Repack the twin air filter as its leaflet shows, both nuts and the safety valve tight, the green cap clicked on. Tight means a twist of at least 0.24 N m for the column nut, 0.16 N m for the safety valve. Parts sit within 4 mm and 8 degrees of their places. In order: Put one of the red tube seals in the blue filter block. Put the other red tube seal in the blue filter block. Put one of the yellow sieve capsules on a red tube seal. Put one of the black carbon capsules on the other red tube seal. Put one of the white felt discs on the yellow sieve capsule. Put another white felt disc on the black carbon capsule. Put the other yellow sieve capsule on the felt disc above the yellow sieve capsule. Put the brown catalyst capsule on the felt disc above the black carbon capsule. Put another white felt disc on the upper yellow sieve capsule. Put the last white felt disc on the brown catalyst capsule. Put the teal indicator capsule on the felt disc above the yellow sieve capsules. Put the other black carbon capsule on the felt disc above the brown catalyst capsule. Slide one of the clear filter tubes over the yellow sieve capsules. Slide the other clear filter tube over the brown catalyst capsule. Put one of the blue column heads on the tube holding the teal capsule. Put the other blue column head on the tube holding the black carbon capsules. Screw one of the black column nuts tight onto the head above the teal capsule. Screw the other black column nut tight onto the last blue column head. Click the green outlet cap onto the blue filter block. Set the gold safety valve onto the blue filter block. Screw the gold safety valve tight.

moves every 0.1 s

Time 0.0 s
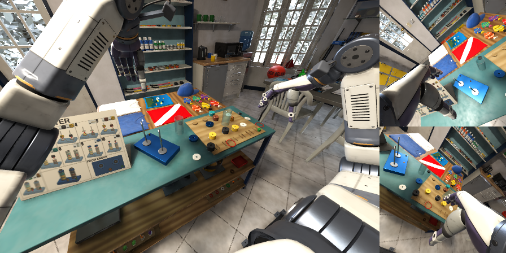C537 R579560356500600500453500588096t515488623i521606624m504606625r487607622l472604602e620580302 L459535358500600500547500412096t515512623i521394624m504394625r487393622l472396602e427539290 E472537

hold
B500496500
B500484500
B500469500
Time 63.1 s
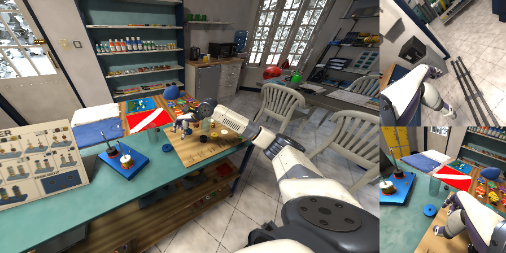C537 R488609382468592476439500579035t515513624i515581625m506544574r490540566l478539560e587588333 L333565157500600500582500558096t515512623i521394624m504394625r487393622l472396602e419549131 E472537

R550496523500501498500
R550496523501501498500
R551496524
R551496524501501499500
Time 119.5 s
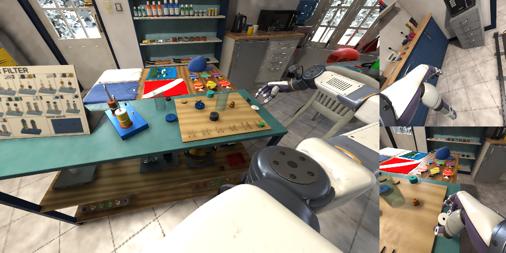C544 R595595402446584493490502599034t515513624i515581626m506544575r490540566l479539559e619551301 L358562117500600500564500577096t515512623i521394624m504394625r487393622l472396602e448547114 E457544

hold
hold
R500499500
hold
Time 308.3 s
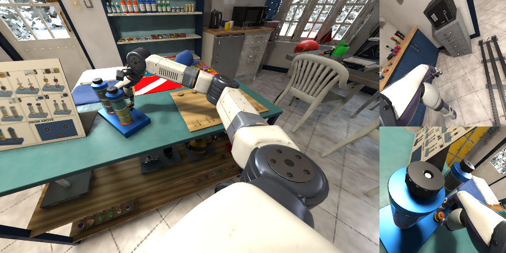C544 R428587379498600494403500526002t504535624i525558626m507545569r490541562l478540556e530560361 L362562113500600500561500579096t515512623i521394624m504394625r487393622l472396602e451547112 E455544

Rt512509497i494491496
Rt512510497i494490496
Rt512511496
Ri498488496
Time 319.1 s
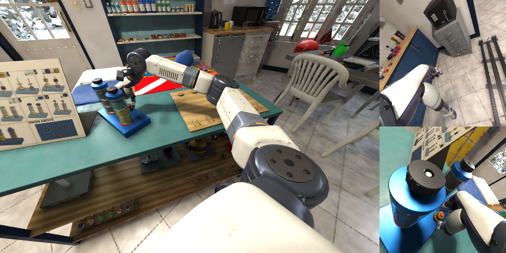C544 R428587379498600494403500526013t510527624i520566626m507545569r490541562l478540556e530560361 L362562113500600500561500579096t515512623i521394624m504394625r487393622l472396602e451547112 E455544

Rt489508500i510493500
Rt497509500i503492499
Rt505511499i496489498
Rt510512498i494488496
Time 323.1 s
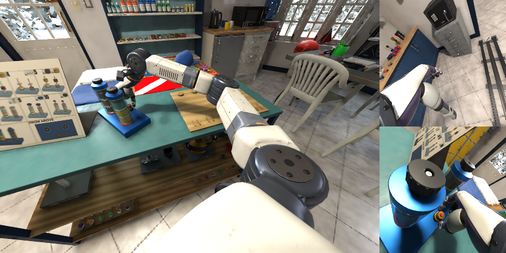C544 R428588379498600494403500526010t504529625i526564626m507545569r490541562l478540556e530560361 L362562113500600500561500579096t515512623i521394624m504394625r487393622l472396602e451547112 E455544

Rt499509499i502491498
Rt507511499i496489498
Rt510512499i494488497
Rt510506499i494491497
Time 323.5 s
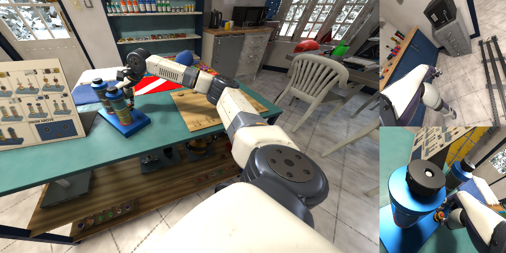C544 R428587379498600494403500526000t503537624i528557625m507545569r490541562l478540556e530560361 L362562113500600500561500579096t515512623i521394624m504394625r487393622l472396602e451547112 E455544

Rt510506499
Rt511506498i495492496
Rt511507498i494491496
Rt512508497i494491496
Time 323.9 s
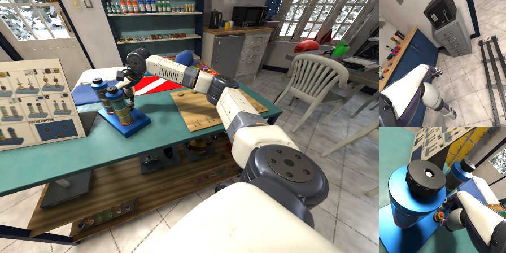C544 R428588379498600493403500526003t505534624i524559626m507545569r490541562l478540556e530560361 L362562113500600500561500579096t515512623i521394624m504394625r487393622l472396602e451547112 E455544

Rt512510497i495490496
Rt511511496i495489496
Rt510512496
Rt509513496
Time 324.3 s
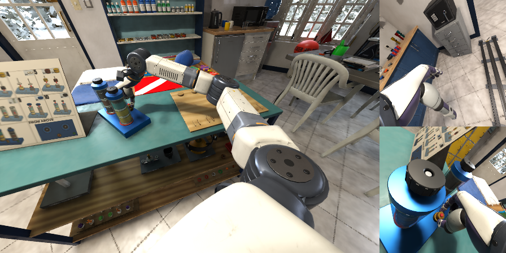C544 R428588379498600494403500526008t513531624i516562626m507545569r490541562l478540556e530561361 L362562113500600500561500579096t515512623i521394624m504394625r487393622l472396602e451547112 E455544

Rt503499500i499501500
Rt502496500i500504500
Rt501496500i500504500
Rt496497500i503502500
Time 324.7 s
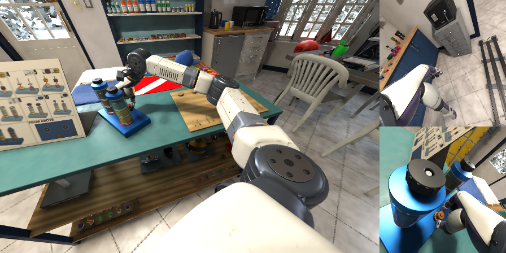C544 R428588379498600494403500526013t516528624i515566626m507545569r490541562l478540556e530561361 L362562113500600500561500579096t515512623i521394624m504394625r487393622l472396602e451547112 E455544

Rt490501500i509499500
Rt486505500i513495500
Rt487507500i511494500
Rt495508499i504493499
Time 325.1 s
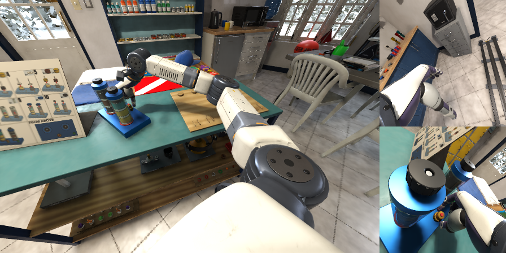C544 R428588379498600494403500526008t501530625i528562626m507545569r490541562l478540556e530560361 L362562113500600500561500579096t515512623i521394624m504394625r487393622l472396602e451547112 E455544

Rt504511499i497490498
Rt510512498i494488496
Rt511507499i494490497
Ri495491497
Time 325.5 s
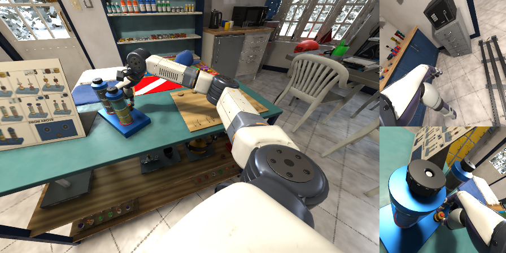C544 R428588379498600494403500526000t503537624i527557625m507545569r490541562l478540556e530560361 L362562113500600500561500579096t515512623i521394624m504394625r487393622l472396602e451547112 E455544

Rt510506499i495491497
Rt510507498i495491496
Rt511508498i495491496
Rt512509497i495490496
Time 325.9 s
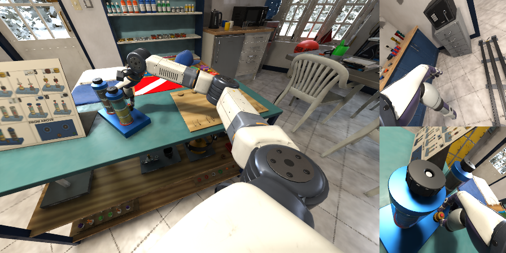C544 R428588379498600494403500526004t506534624i523560626m507545569r490541562l478540556e530561361 L362562113501600500561500579096t515512623i521394624m504394625r487393622l472396602e451547112 E455544

Ri495489496
Rt511512496i496488496
Ri498488496
Rt504500500i498501500
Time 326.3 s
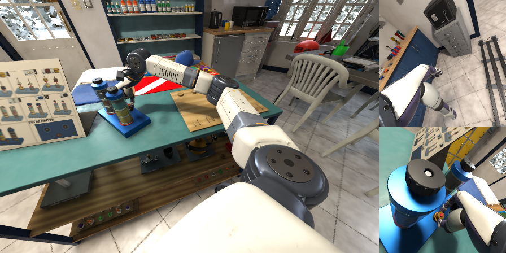C544 R428588379498600494403500526008t513531625i516562626m507545569r490541562l478540556e530561361 L362562113501600500561500579096t515512623i521394624m504394625r487393622l472396602e451547112 E455544

Rt503497499i499503500
Rt502496500i499504500
Rt499497499i501503499
Rt492499500i507501500
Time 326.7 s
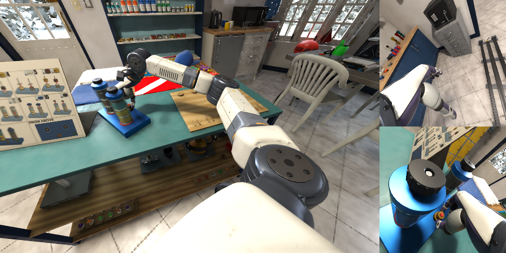C544 R428588379498600494403500526013t516528624i515566626m507545569r490541562l478540556e530561361 L362562113500600500561500579096t515512623i521394624m504394625r487393622l472396602e451547112 E455544

Rt487503500i512497500
Rt486507500i512493500
Rt492508500i507492500
Rt501509500i500491499
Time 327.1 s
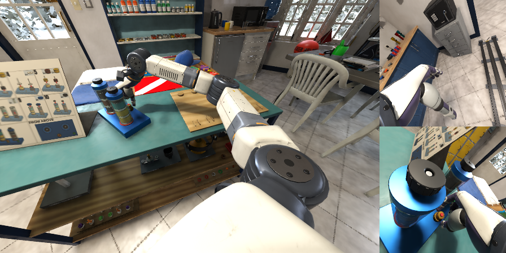C544 R428588379498600494403500526007t501531624i528562626m507545569r490541562l478540556e530560361 L362562113500600500561500579096t515512623i521394624m504394625r487393622l472396602e451547112 E455544

Rt508511499i495489497
Rt510512498i493488496
Rt511507499i495491497
hold
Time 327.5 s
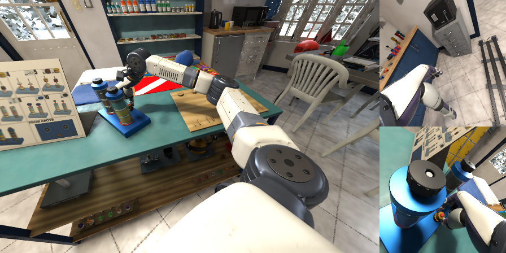C544 R428588379498600494403500526000t503538624i526558626m507545569r490541562l478540556e530560361 L362562113500600500561500579096t515512623i521394624m504394625r487393622l472396602e451547112 E455544

Rt510506498i495491496
Rt510507498i494491496
Rt511508497i494490496
Rt511510496i495489495
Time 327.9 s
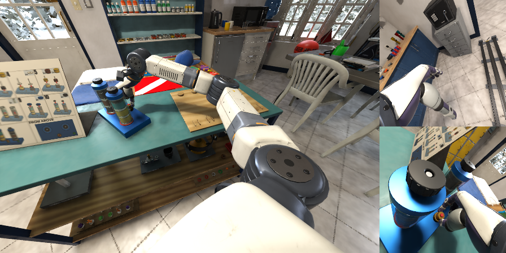C544 R428588379498600494403500526005t507533624i522561626m507545569r490541562l478540556e530561361 L362562113501600500561500579096t515512623i521394624m504394625r487393622l472396602e451547112 E455544

Rt511511496i496489496
hold
Rt508513496
Rt503499500i499502500
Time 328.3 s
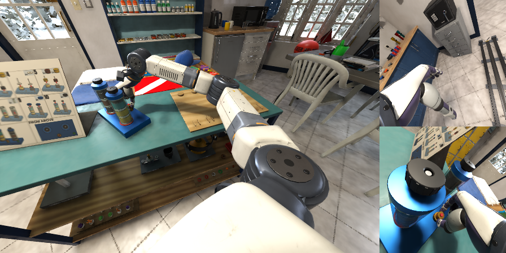C544 R428588379498600494403500526008t514531624i516562626m507545569r490541562l478540556e530561361 L362562113500600500561500579096t515512623i521394624m504394625r487393622l472396602e451547112 E455544

Rt502495500i498504500
Rt501496499i499504499
R500500500t495497499i504502499
Rt488502500i510499500
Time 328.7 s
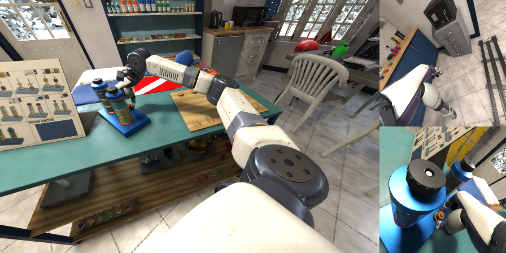C544 R428588379498600494403500526013t516527624i515566625m507545569r490541562l478540556e530561361 L362562113500600500561500579096t515512623i521394624m504394625r487393622l472396602e451547112 E455544

Rt485506500i513495500
Rt489508500i510493500
Rt498508500i503492500
Rt506510499i496489498
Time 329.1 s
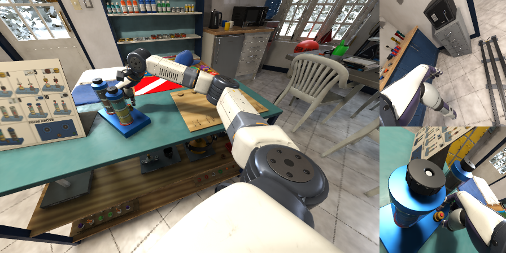C544 R428588379498600494403500526005t500533624i530561625m507545569r490541562l478540556e530561361 L362562113500600500561500579096t515512623i521394624m504394625r487393622l472396602e451547112 E455544

Rt510512498i493487496
Rt510507499i494491497
hold
Rt511507499
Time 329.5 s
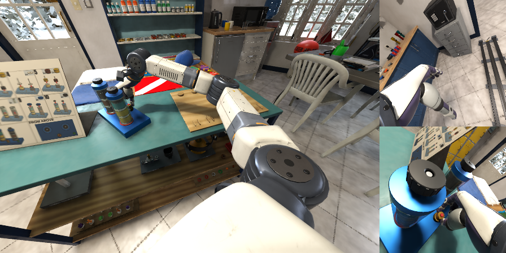C544 R428588379498600494403500526001t504536624i526558626m507545569r490541562l478540556e530561361 L362562113500600500561500579096t515512623i521394624m504394625r487393622l472396602e451547112 E455544

Rt511508498i496491496
Rt512508497i495490495
Rt512509497i494490496
Ri494489496
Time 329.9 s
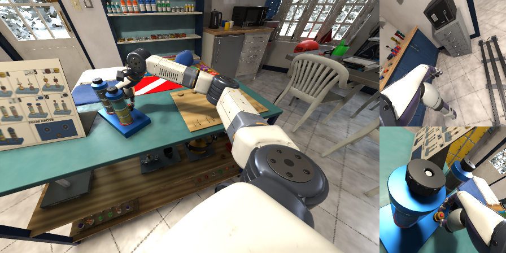C544 R428588379498600494403500526005t508533624i521561626m507545569r490541562l478540556e530561361 L362562113501600500561500579096t515512623i521394624m504394625r487393622l472396602e451547112 E455544

Rt511512496
hold
Rt504499500i499501500
Rt502497500i499504500
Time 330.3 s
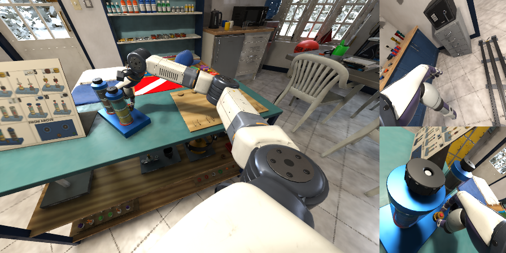C544 R428588379498600494403500526008t514531624i516562626m507545569r490541562l478540556e530561361 L362562113501600500561500579096t515512623i521394624m504394625r487393622l472396602e451547112 E455544

Rt502496500i499504500
Rt498497499i502503499
R500501500t491500500i508500500
Rt486504500i512496500
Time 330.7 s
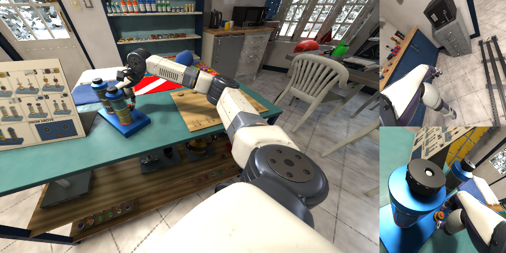C544 R428588379498600494403500526014t512527624i519567625m507545569r490541562l478540556e530561361 L362562113500600500561500579096t515512623i521394624m504394625r487393622l472396602e451547112 E455544

Rt487507500i512493500
Rt494508499i506492499
Rt502510499i498491498
Rt509512499i494488497
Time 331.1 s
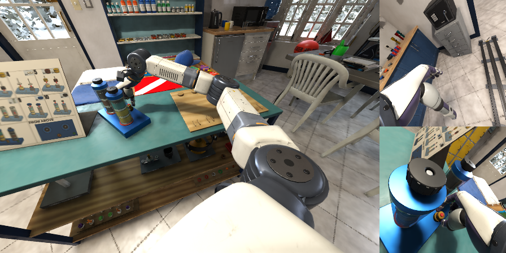C544 R428588379498600494403500526001t501536624i529558625m507545569r490541562l478540556e530561361 L362562113500600500561500579096t515512623i521394624m504394625r487393622l472396602e451547112 E455544

Rt509511499i493488497
Rt510506499i495491497
hold
Rt511507498i495491496
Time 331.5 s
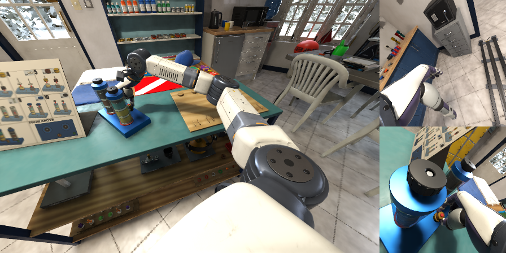C544 R428588379498600494403500526000t503536624i526558626m507545569r490541562l478540556e530561361 L362562113500600500561500579096t515512623i521394624m504394625r487393622l472396602e451547112 E455544

Rt511508498
Rt512509497i494491496
Rt512510497i495490496
Rt511511496i495489496
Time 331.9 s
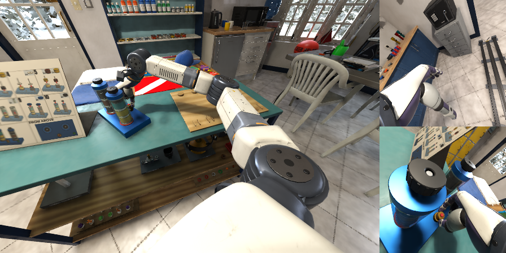C544 R428588379498600494403500526006t509532624i520561626m507545569r490541562l478540556e530561361 L362562113500600500561500579096t515512623i521394624m504394625r487393622l472396602e451547112 E455544

Rt510513496
hold
Rt503498500i499502500
Rt501495499i499505500
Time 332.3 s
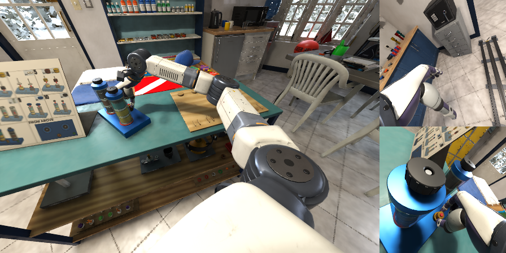C544 R428588379498600494403500526008t515530625i515563626m507545569r490541562l478540556e530561361 L362562113500600500561500579096t515512623i521394624m504394625r487393622l472396602e451547112 E455544

Rt499496499i500504499
Rt494498500i506501500
Rt488502500i511498500
Rt486506500i513494500
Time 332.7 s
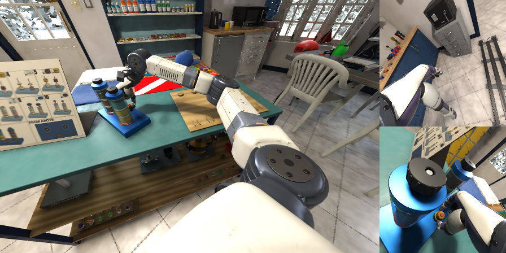C544 R428588379498600494403500526014t511527624i519566626m507545569r490541562l478540556e530561361 L362562113500600500561500579096t515512623i521394624m504394625r487393622l472396602e451547112 E455544

Rt491508500i509493500
Rt499509500i502492499
Rt507511499i496489497
Rt510512498i493487496
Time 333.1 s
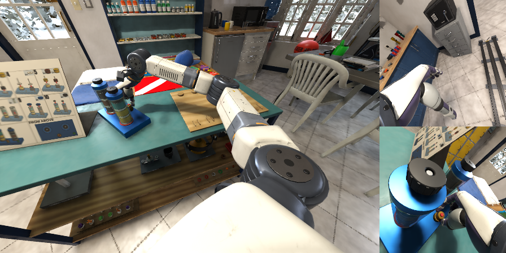C544 R428588379498600494403500526000t502537624i529557625m507545569r490541562l478540556e530561361 L362562113500600500561500579096t515512623i521394624m504394625r487393622l472396602e451547112 E455544

Rt510507499i494491497
Rt510506499
Rt511507499i495491497
Rt511508498i495491496
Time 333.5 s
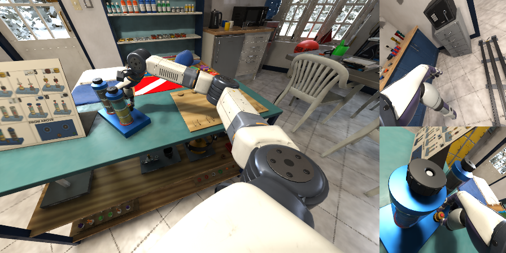C544 R428588379498600494403500526002t505535624i525558626m507545569r490541562l478540556e530561361 L362562113500600500561500579096t515512623i521394624m504394625r487393622l472396602e451547112 E455544

Rt511509497i494491496
Rt511510496i494490495
Rt511511496i495489496
Rt510512496
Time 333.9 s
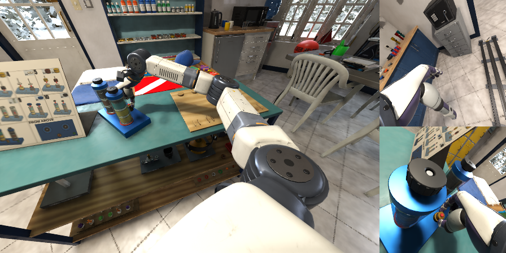C544 R428588379498600493403500526007t511531624i518562625m507545569r490541562l478540556e530561361 L362562113501600500561500579096t515512623i521394624m504394625r487393622l472396602e451547112 E455544

hold
Rt503499499i499501500
Rt502496499i499504500
Rt501496500i499504500
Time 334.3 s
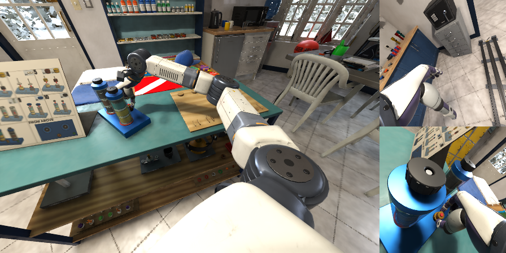C544 R428588379498600494403500526011t516529624i515564626m507545569r490541562l478540556e530561361 L362562113500600500561500579096t515512623i521394624m504394625r487393622l472396602e451547112 E455544

Rt496497500i503502500
Rt489501500i509499500
Rt486505500i513495500
Rt487507500i511493500
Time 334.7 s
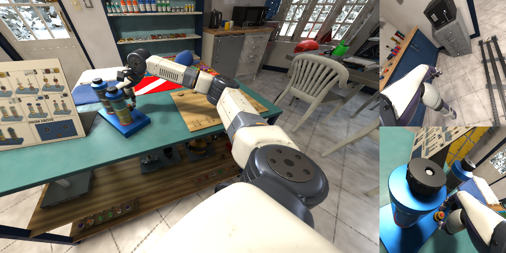C544 R428588379498600494403500526011t506528624i524564626m507545569r490541562l478540556e530561361 L362562113500600500561500579096t515512623i521394624m504394625r487393622l472396602e451547112 E455544

Rt495508500i504493499
Rt504510499i497490498
Rt510512498i494488496
Rt511507499i494490497
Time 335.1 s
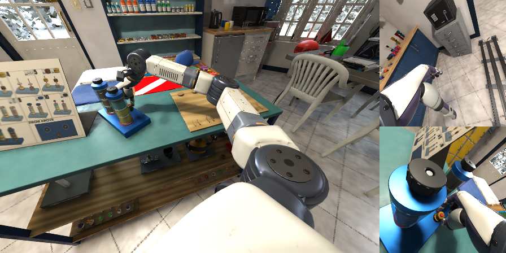C544 R428588379498600494403500526000t502537624i528557625m507545569r490541562l478540556e530561361 L362562113500600500561500579096t515512623i521394624m504394625r487393622l472396602e451547112 E455544

Ri495491497
Rt509506499
Rt510507498i495491496
Rt511508498i494491496
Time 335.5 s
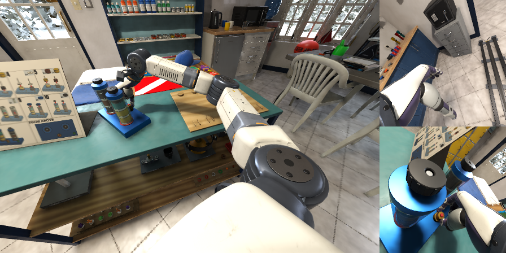C544 R428588379498600494403500526002t505535624i525559626m507545569r490541562l478540556e530561361 L362562113500600500561500579096t515512623i521394624m504394625r487393622l472396602e451547112 E455544

Rt512509497
Rt511511496i495489495
Rt510512496i496488496
hold
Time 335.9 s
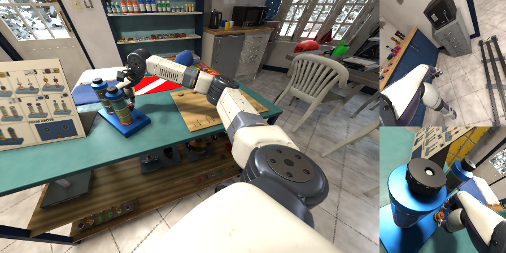C544 R428588379498600493403500526007t511532624i518562626m507545569r490541562l478540556e530561361 L362562113500600500561500579096t515512623i521394624m504394625r487393622l472396602e451547112 E455544

Rt503500500i498500500
Rt502497500i500503500
Rt502495500i500504500
Rt499496499i501503499
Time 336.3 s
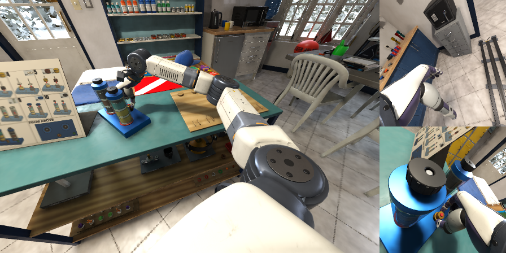C544 R428588379498600494403500526012t516528625i515565626m507545569r490541562l478540556e530561361 L362562113500600500561500579096t515512623i521394624m504394625r487393622l472396602e451547112 E455544

Rt492499499i506500499
Rt487504500i512497500
Rt486507500i513494500
Rt492508500i508493500
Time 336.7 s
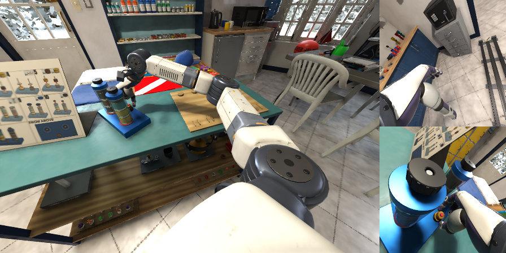C544 R428588379498600494403500526009t503530624i527563625m507545569r490541562l478540556e530561361 L362562113500600500561500579096t515512623i521394624m504394625r487393622l472396602e451547112 E455544

Rt501509500i500491499
Rt508511499i494488498
Rt510512498i493488496
Rt510507499i495491497
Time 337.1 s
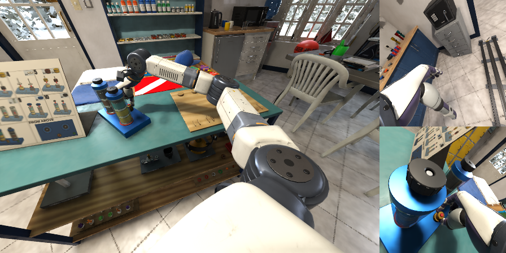C544 R428588379498600494403500526000t503537624i527557626m507545569r490541562l478540556e530561361 L362562113500600500561500579096t515512623i521394624m504394625r487393622l472396602e451547112 E455544

Ri495491497
Rt511507498i495492496
Rt511508498i494491496
Rt512509497
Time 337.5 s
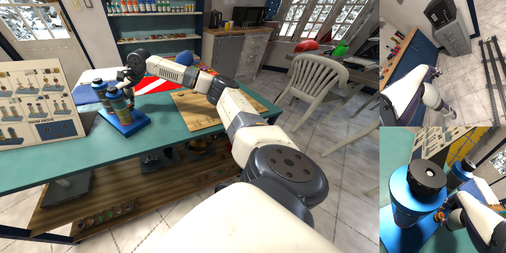C544 R428588379498600493403500526002t504535624i524559626m507545569r490541562l478540556e530561361 L362562113500600500561500579096t515512623i521394624m504394625r487393622l472396602e451547112 E455544

Rt513509497i495490496
Rt513510496i495490496
Rt514511496
R501500502
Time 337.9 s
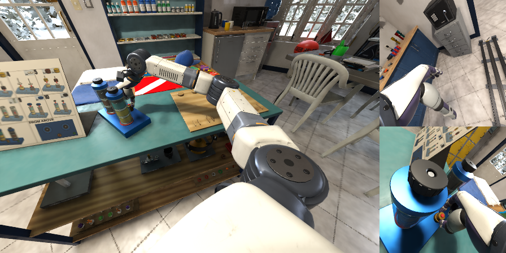C544 R427588379498600493403500525006t506532623i517561626m507545569r490541562l478540556e530561361 L362562113501600500561500579096t515512623i521394624m504394625r487393622l472396602e451547112 E455544

Rt510509498i500491497
Rt508501500i500499499
Rt507495501i499505500
Rt506494501
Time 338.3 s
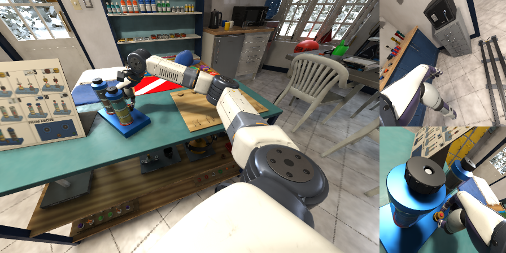C544 R428588379498600493403500526010t513530624i516564625m507545569r490541562l478540556e530561361 L362562113500600500561500579096t515512623i521394624m504394625r487393622l472396602e451547112 E455544

Rt502496500
hold
Rt499500500
Rt500501500
Rt500500501m500500502r500500501
Ri500501500m499498505r500500502l500499503
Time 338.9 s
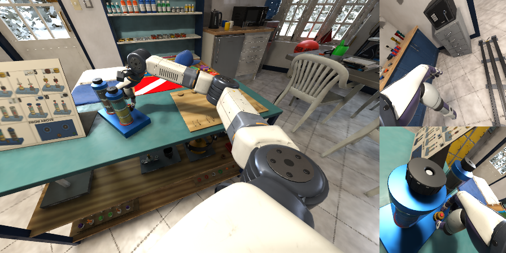C544 R428588379498600494403500526014t515526624i515567626m507545569r490541563l478540556e530561361 L362562113500600500561500579096t515512623i521394624m504394625r487393622l472396602e451547112 E455544

hold
R500500500499500500500r500500502
R499501500498500500500m500500501r500499501
R498501500498500501500r500499501l501500501
